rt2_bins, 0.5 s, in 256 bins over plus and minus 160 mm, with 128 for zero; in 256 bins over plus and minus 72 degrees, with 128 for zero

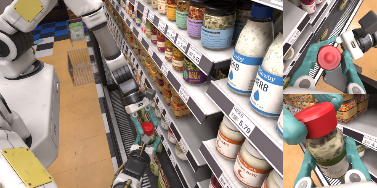R 413 -58 69, 55 81 -18, 83 -56 0, 54. L 411 -62 138, 20 -61 -77, -95 -32 0, 41. Camera 296 -539 649, 17 78 -61, 96 -28 -8

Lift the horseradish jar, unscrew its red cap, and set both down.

0 128 128 127 128 128 98 100 128 129 128 128 128 161 146
